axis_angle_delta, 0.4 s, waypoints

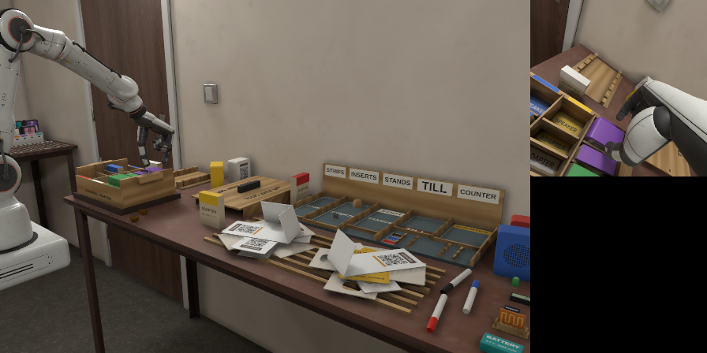R 653 162 149, -5 1 -100, 100 -2 -5, 32, tips 20 29 177, 21 104 178, 9 62 98, -14 59 84, -31 57 77. Base. Camera -240 -1137 470, 74 63 -25, 64 -77 -2

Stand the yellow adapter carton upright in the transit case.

position: -0.2 -1.1 0.8; gripper: 2.5; thumb: 0.1 0.5 0.0; index: 0.0 -0.6 0.0; middle: 0.0 0.1 0.7; ring: 0.0 -0.2 1.0; little: 0.1 -0.2 0.8
base: 0.0 0.0 0.0
